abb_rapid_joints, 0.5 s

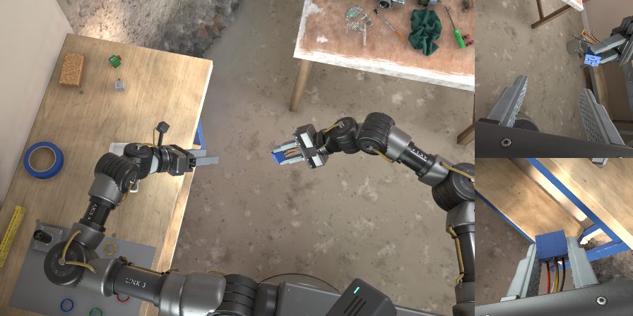R joints 82 -4 -84 72 -49 16 -161, 498 221 124, -20 75 -63, 58 61 54, 29. L joints -24 82 23 110 -45 34 -74, 447 419 141, 41 -77 -49, -39 -63 67, 60. Torso joints 711. Camera 34 254 1423, 31 6 -95, 21 -98 0
T_ROB_R: MoveAbsJ [82.3,-3.6,-83.6,71.6,-49.5,16.0,-161.4], vmax, fine, tool0;
T_ROB_R: g_MoveTo 29.3;
T_ROB_L: MoveAbsJ [-24.1,81.5,23.1,109.5,-44.8,33.8,-73.7], vmax, fine, tool0;
T_ROB_L: g_MoveTo 59.8;
Set_torso [710.9];

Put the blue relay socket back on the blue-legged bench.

T_ROB_R: MoveAbsJ [82.3,-3.6,-83.7,71.4,-49.5,16.2,-161.5], vmax, fine, tool0;
T_ROB_R: g_MoveTo 0.0;
T_ROB_L: MoveAbsJ [-52.8,107.2,18.2,107.4,8.9,44.2,-50.7], vmax, fine, tool0;
